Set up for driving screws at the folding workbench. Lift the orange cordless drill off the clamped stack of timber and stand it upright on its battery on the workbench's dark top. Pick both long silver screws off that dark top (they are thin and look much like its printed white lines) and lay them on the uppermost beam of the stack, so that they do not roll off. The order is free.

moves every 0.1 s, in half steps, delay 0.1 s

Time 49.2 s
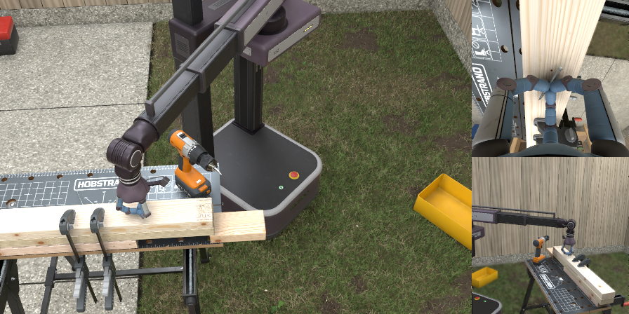C547 R426811485500600500469500405002t500490632i507504632m493505633e437749507

R500510500
R500510500
R500510500
R500500500e500500500
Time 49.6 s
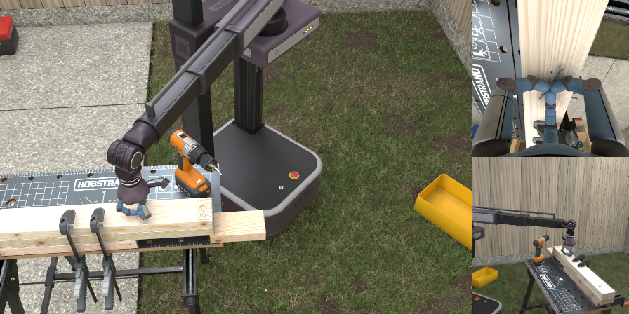C547 R426813485500600500469500405002t500490632i507504632m493505632e437751507

hold
hold
hold
hold
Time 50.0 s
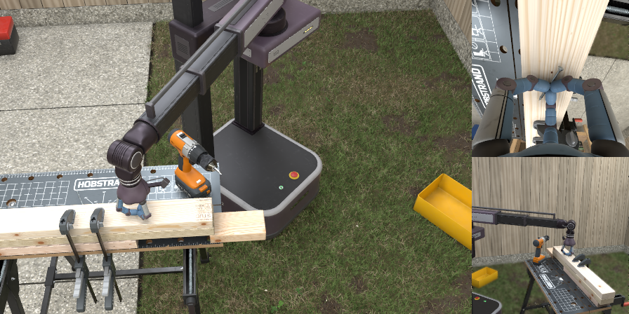C547 R426813485500600500469500405002t500490632i507504632m493505632e437751507

hold
Rt500501499i498499498m502498498
Rt500496500i504502499m496501499
Rt500492501i509505500m491504500
Rt500491501i509505501m490505501
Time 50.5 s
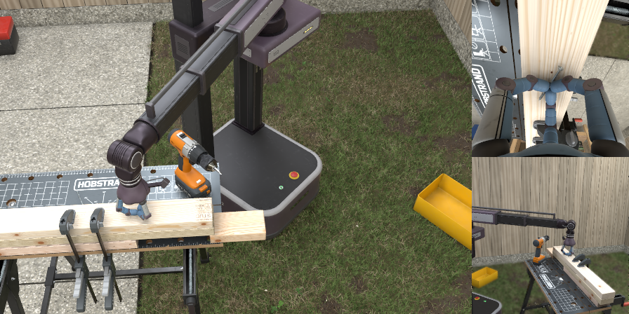C547 R426813485500600500469500405005t500488632i508505631m492505631e437751507

hold
hold
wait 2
Ri501500500
hold
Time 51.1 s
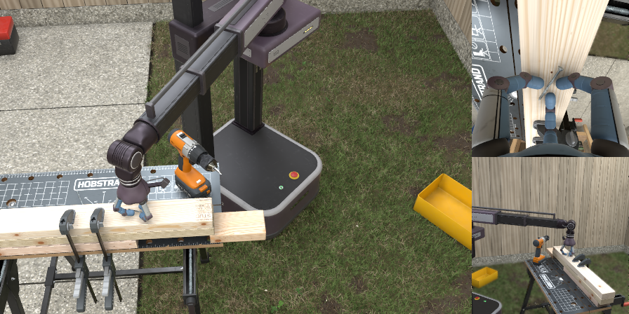C547 R426813485500600500469500405022t500481632i516509632m484510632e437751507

Rt500501500
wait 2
R502500500495500505500
R502498500487502512500
R504494501475504523500
R503486505465508534500
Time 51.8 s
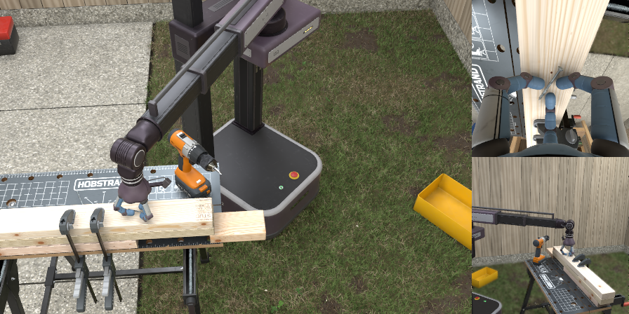C547 R426812485496600496469494405022t500481632i516509632m483510633e439751509

R488472518455514540500t500499501
R468460536451520539500
R440456555453528529500
R420460569458534518500
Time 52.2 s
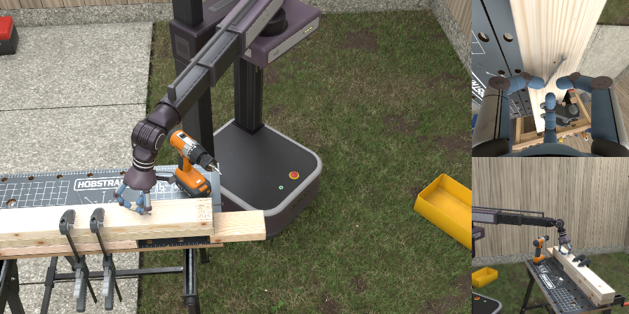C547 R422807488472592471465462414022t500481633i516509632m483510633e450751525

R406468579464536507500
R402478582469534500500
R400484581475532495500
R398490581477532491500
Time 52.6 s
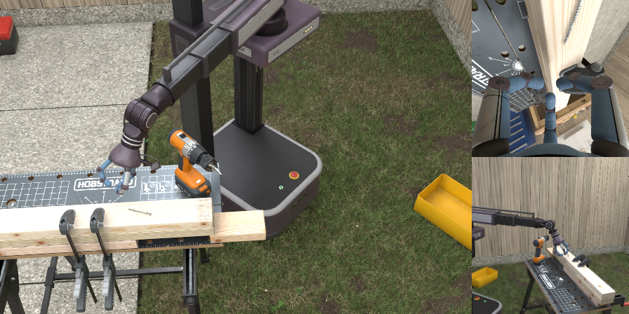C547 R405802501461583459451444434022t500481633i516509632m483510633e444751545

R397492583480532488500
R399496583482532486500
R404498578484530487500
R412500572486528487500
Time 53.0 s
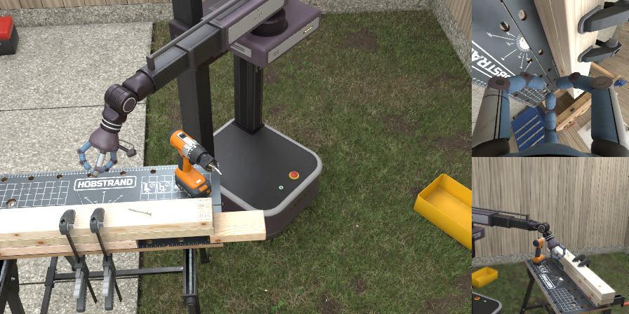C547 R387801516459580457435441452022t500481633i516509632m483510633e430751560

R431500555490522490500
R454500537493514493500
R476500518
R490500508
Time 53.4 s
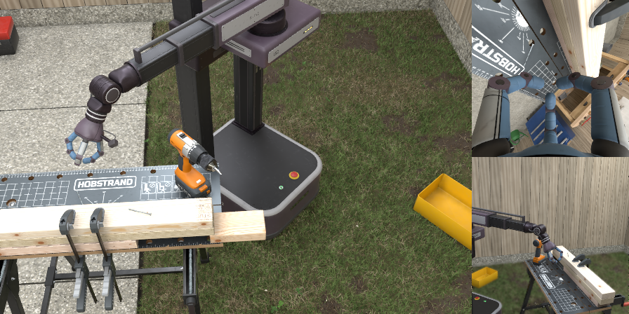C547 R375801525459580457426443464022t500481633i516509632m483510633e418751569

R498500502500502500500
hold
hold
hold
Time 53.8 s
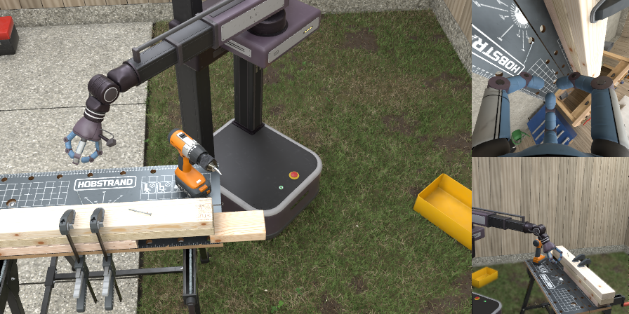C547 R374801526458580458425443465022t500481633i516509632m483510633e417751570

R502508500e500508500
R502522500e500522500
R500540500e500538500
R500556500e496550497
R500568500e493554494
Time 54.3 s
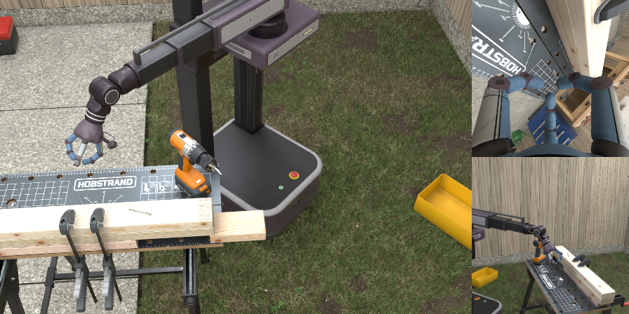C547 R374804526458580458425443465022t500481633i516509632m483510633e417754570

R500566500e495554495
R500562500e496554497
R500562500e498554500
R500562500e498554498
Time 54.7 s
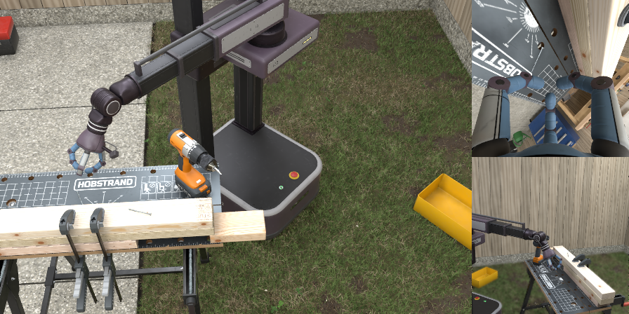C547 R374815526459581459425445465022t500481633i516509632m483510633e417764569

R500562500e498554500
R500554500e502554502
R500538500e505544505
hold
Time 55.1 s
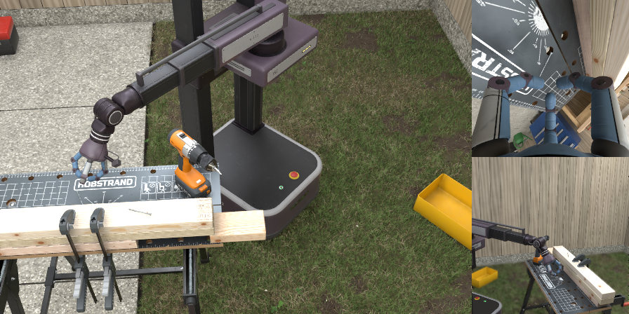C547 R374824526459581459425444465022t500481633i516509632m483510633e417774569

hold
hold
R500504498503500496500
R497512495507500493500
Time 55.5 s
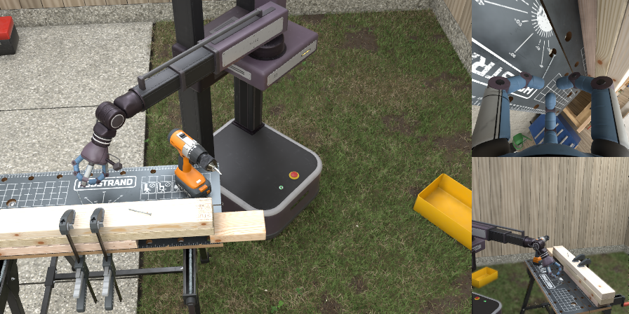C547 R374827526458580458425443465022t500481633i516509632m483510633e417777570

R493522493513500486500
R490530490519502479500
R486534487524502474500
R485534485526502473500
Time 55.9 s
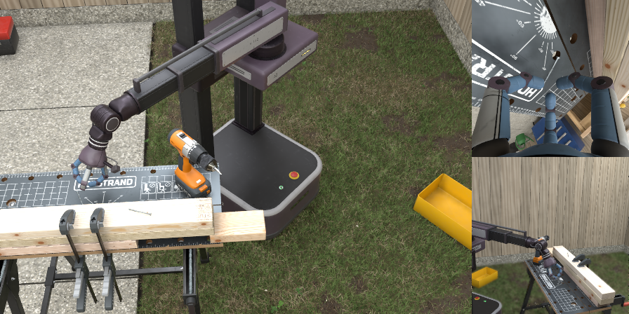C547 R374830525464586463421451462022t500481633i516509632m483510633e413777565

R485530485528502471500
R485526485528502471500
R485522485528502473500
R487518485526502473500
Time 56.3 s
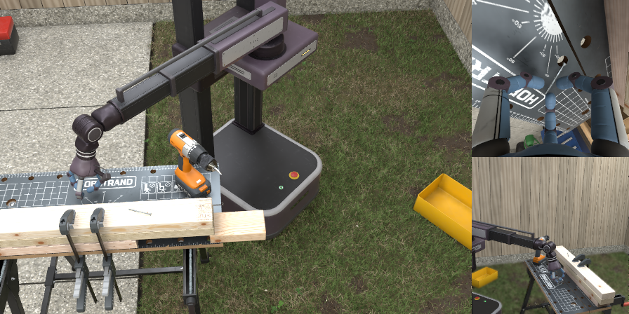C547 R371836523480596479414472457022t500481633i516509632m483510633e401777553

R486512487526502475500
R488506489523502478500
R489502492518502483500
R495500493513500488500
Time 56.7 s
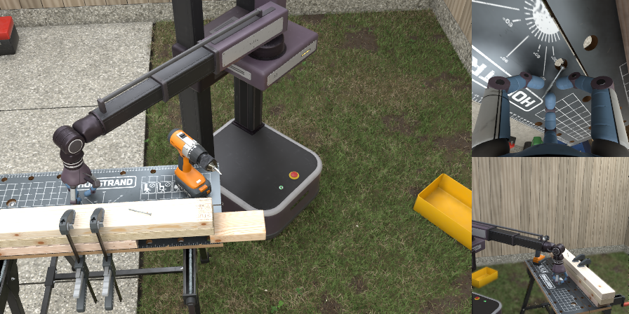C547 R369839521495600495411493455022t500481633i516509632m483510633e390777542

hold
hold
R500500500
hold
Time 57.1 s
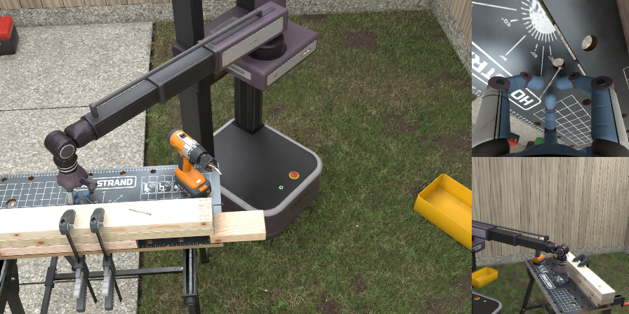C547 R369839520500600500411500455022t500481633i516509632m483510633e386777538

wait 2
R500502500
R500504500
R500506500
R500506500
R500508500
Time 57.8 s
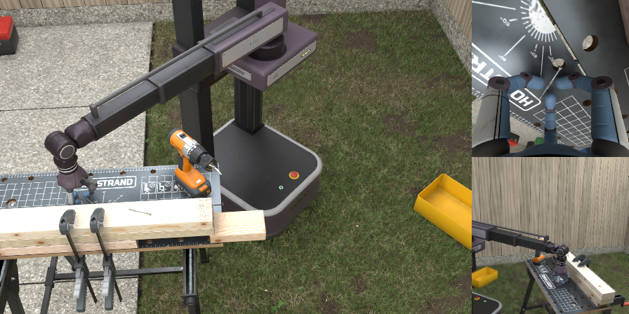C547 R369840520500600500411500455022t500481633i516509632m483510633e386778538

R500508500
R500510500
R500510500
R500500500e500500500
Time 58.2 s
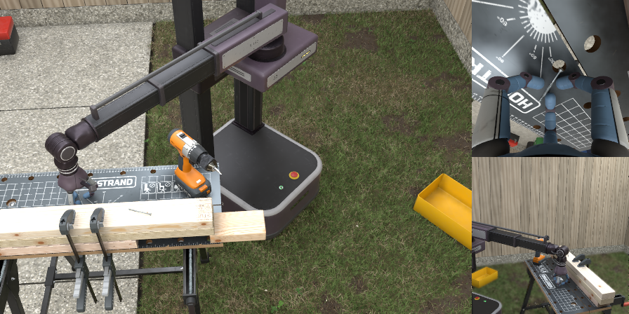C547 R369841520500600500411500455022t500481632i516509632m483510632e386779538

Rm500499501
Ri500500501
hold
hold
Rt500501500m501499500
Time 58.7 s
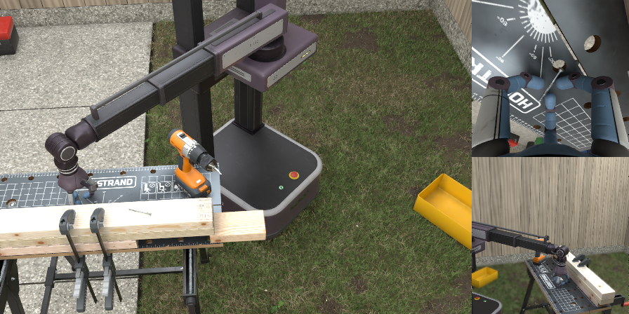C547 R369841520500600500411500455022t500481633i517509632m483510633e386779538

Rt500505500i496498500m504497500
hold
Rt500505500i496498500m504498500
Rt500504500i496498500m505498500
Rt500504500i496498500
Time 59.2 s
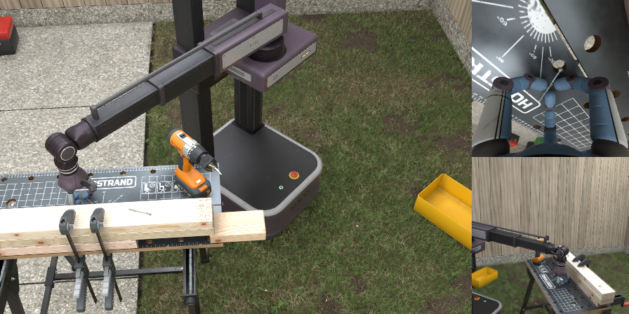C547 R369841520500600500411500455013t500486632i513507632m487507633e386779538

Rt500504500i496498500m504498500
Rt500504500i496498500m504497500
Rt500504500i496497500m504497500
Rt500499500i496497500m504497500
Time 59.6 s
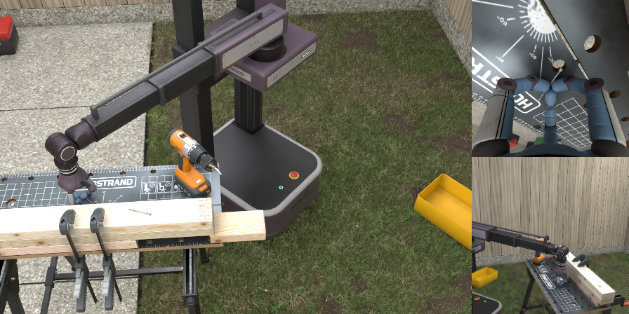C547 R369841520500600500411500455005t500490633i509506633m491505633e386779538

Ri495497500m505497500
Rt500501499i499499499m501499499
Rt500505498i497498497m503498497
Rt500506497i496497496m504497496
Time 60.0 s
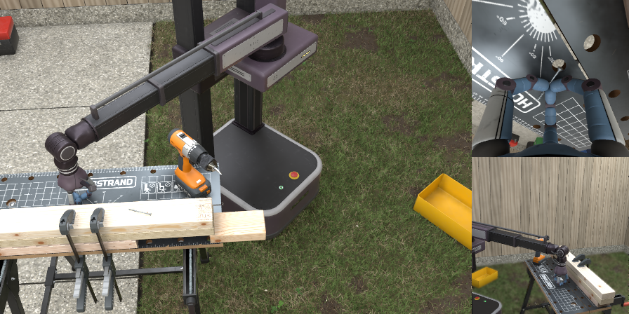C547 R368841520500600500411500455002t500489633i507505633m493504633e386779538

hold
hold
R500498500
R500492500e500490500
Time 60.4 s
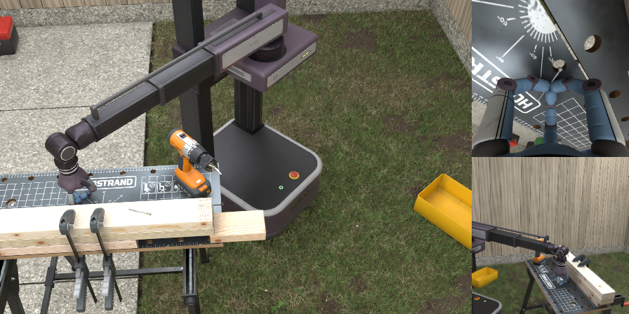C547 R369841520500600500411500455002t500490632i507505633m493505633e386779538

R500478500e500478500
R500460500e500462500
R500444500e500450500
R500432500e500446500
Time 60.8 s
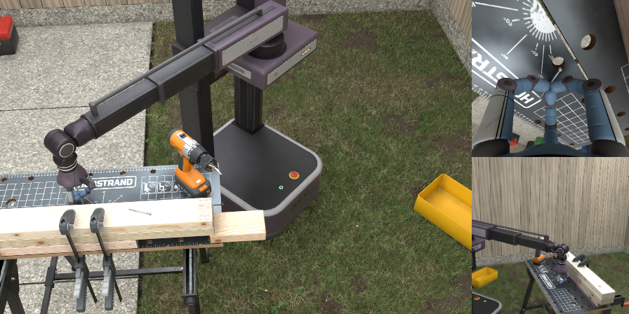C547 R369836520500600500411500455002t500490632i507505633m493505633e386776538

R500432500e500446500
R500432500e500446500
R500432500e500446500
R500432500e500446500
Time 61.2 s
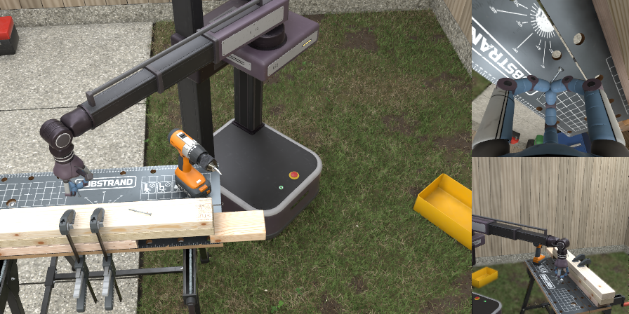C547 R369826520500600500411500455002t500490632i507505633m493505633e386766538

R500434500e500446500
R500434500e500446500
R500438500e500446500
R502448500e500448500
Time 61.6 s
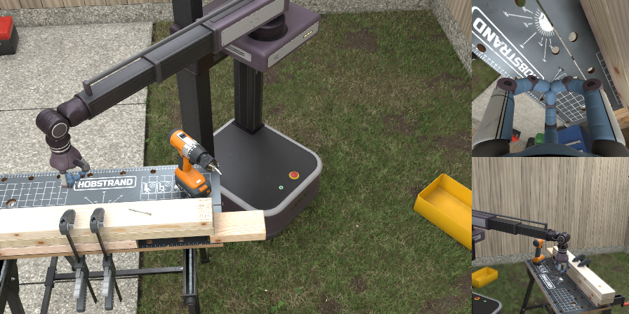C547 R369816520500600500411500455002t500490632i507505633m493505633e386756538

R502464500e500464500
hold
hold
hold
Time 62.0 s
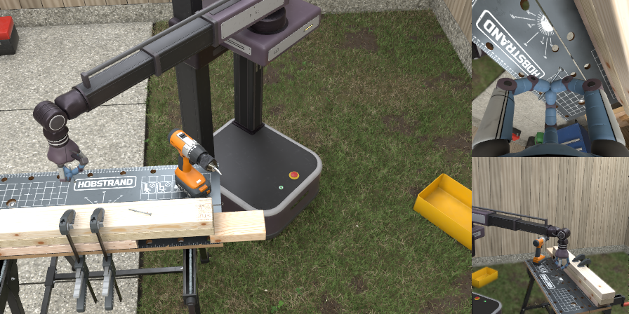C547 R369811520500600500411500455002t500490632i507505633m493505633e386749538

R507500495495498503500
R518498493491496506500
R537496487481490514500
R555492481471484521500
R572486476464480527500
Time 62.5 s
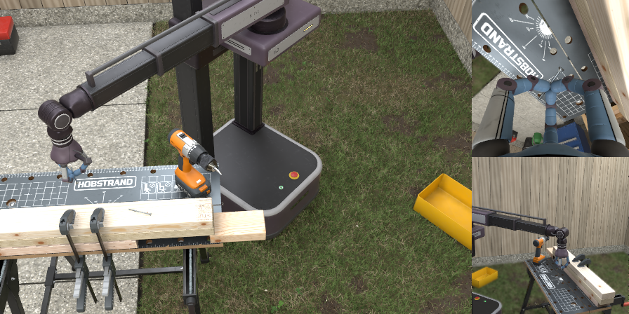C547 R371810519496600495412494453002t500490632i507505633m493505633e391749540

R581476472461478531500
R590468468460476535500
R595462464464476536500
R602460460468474534500
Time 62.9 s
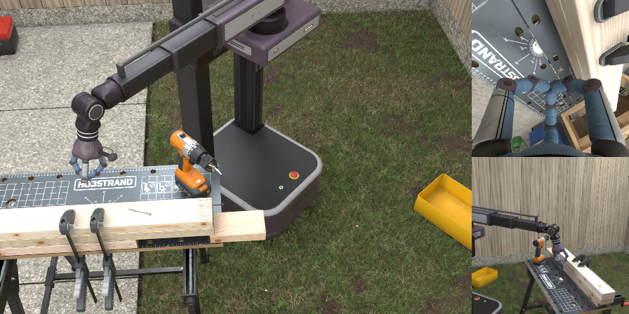C547 R385807513481594471422468446002t500490632i507505633m493505633e413749550

R607462459475474534500
R609472455486474528500
R612486453500474520500
R610504451514474511500
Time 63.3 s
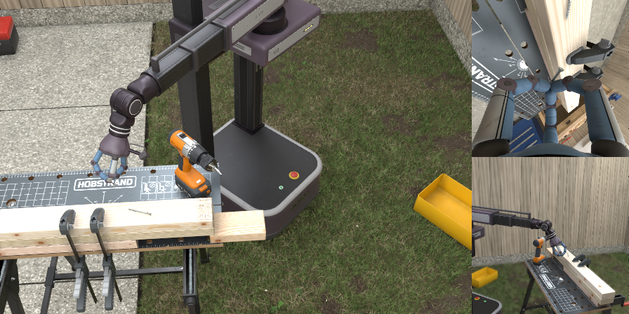C547 R403800505469583453441444442002t500490632i507505633m493505633e437749555

R608520451526472503500
R606534450536472493500
R602542451544472486500
R598542453549474479500
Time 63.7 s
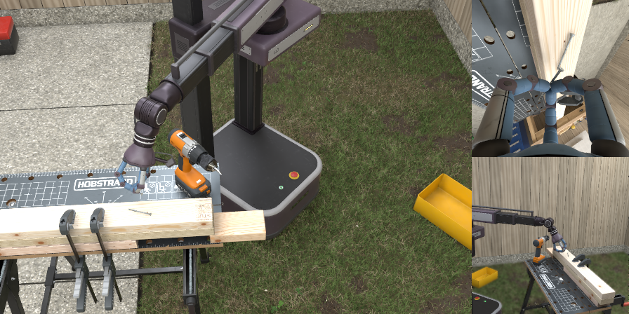C547 R423803497473587459454451426002t500490632i507505633m493505633e451749544

R591536455550474477500
R582526460548476475500
R571516463544480476500
R552508474533484480500
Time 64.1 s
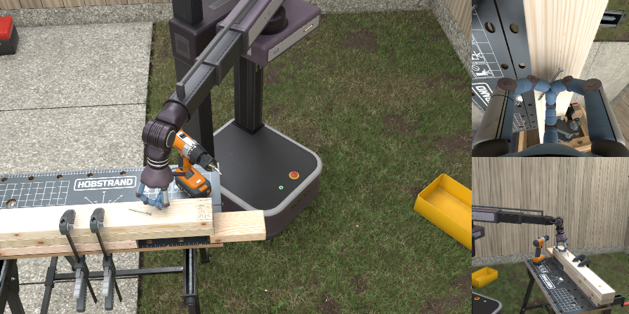C547 R440810489489598484463481409002t500490632i507505633m493505633e456749522

R536502483521490486500
R518500493512494492500
hold
hold
